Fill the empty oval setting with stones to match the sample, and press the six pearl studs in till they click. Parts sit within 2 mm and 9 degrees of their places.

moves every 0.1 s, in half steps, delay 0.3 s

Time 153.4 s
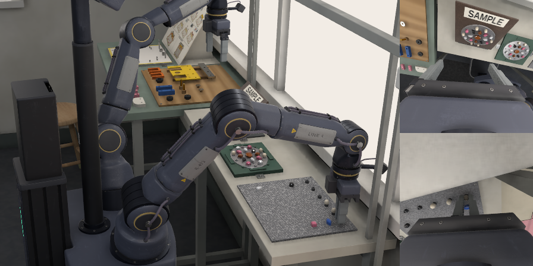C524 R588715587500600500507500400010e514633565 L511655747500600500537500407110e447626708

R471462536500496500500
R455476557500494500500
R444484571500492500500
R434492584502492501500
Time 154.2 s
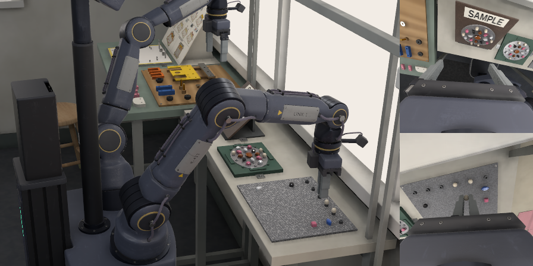C524 R577704603500600500513500401010e506627567 L511655747500600500537500407110e447626708

R429502592502492501500
R428502594502492501500
R426502593500494500500
R426502593500494500500
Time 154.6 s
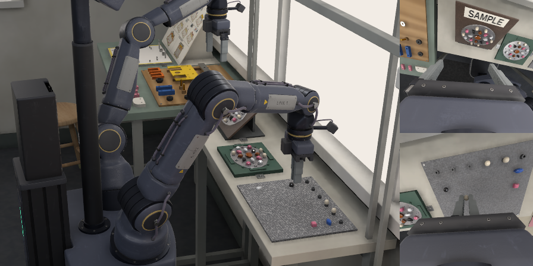C524 R562704622500600500518500402010e502624572 L511655747500600500537500407110e447626708

R428502594500492500500
R428502594502492501500
R430502591502492501500
R434506584502494501500
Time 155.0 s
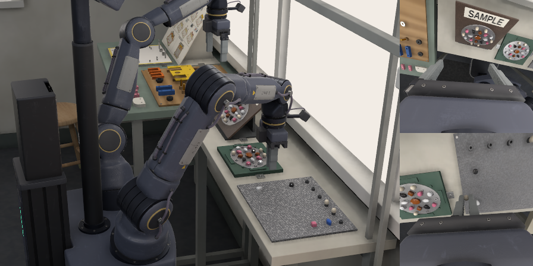C524 R547704642500600499523499403010e501624580 L511655747500600500537500407110e447626708

R440514574500494500500
R452520559501494498500
R468524541503494499500
R483526520
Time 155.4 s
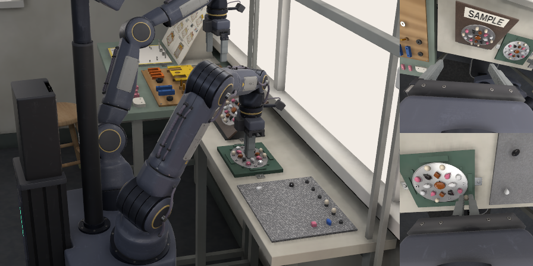C524 R533705661500600500528500404010e501625591 L511655747500600500537500407110e447626708

R492526505
R498516496500500500500
hold
hold
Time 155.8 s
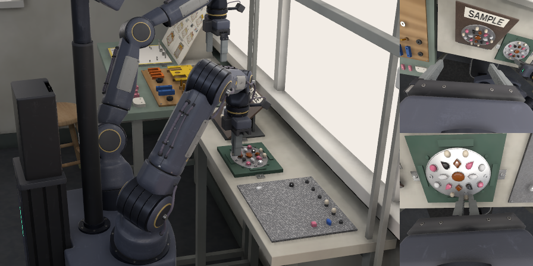C524 R525710671500600500531500405010e502626599 L511655747500600500537500407110e447626708

hold
hold
hold
R499502497
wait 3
R498502499
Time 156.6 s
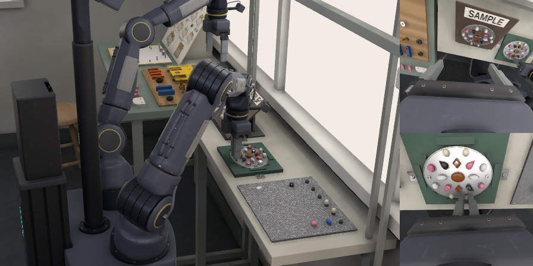C524 R525711671500600500531500405010e502627599 L511655747500600500537500407110e447626708

R498506499
R498508499
R499510497
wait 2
R497502498500498500500
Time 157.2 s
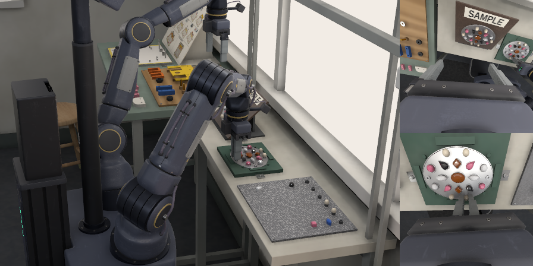C524 R525712671500600500531500405010e502627599 L511655747500600500537500407110e447626708

hold
hold
R499506497
R499512497
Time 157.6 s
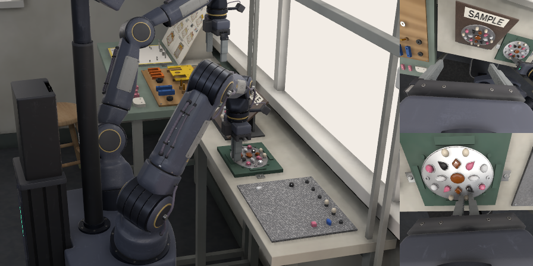C524 R526713671500600500532500405010e502627599 L511655747500600500537500407110e447626708

R499516497
R499518497e518514509
hold
hold
R498506496
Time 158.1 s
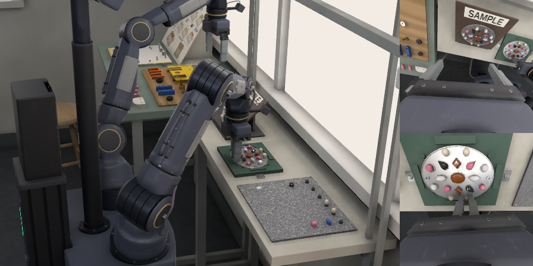C524 R526714671500600500532500405010e502627599 L511655747500600500537500407110e447626708

R498496496
R498494496
hold
hold
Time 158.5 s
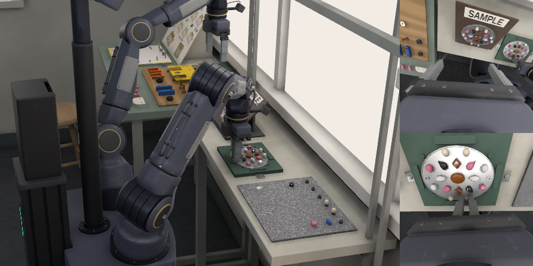C524 R526713671500600500532500405010e503627599 L511655747500600500537500407110e447626708

hold
R497500498
R497502498500500500510
R498502499500500500505
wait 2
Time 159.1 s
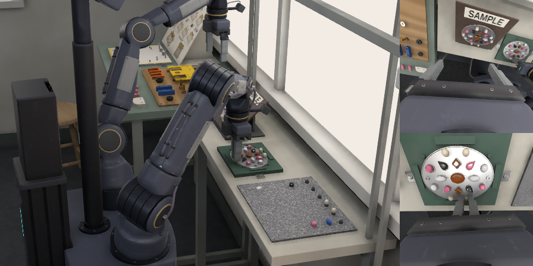C524 R526713671500600500532500405010e503627599 L511655747500600500537500407110e447626708

hold
hold
R498498496
R498480496
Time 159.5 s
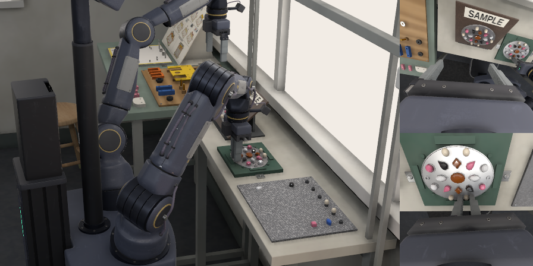C524 R526713671500600500532500405015e503627599 L511655747500600500537500407110e447626708

R500462496500500500509
R511460486
R524470468500502500500
R540480447
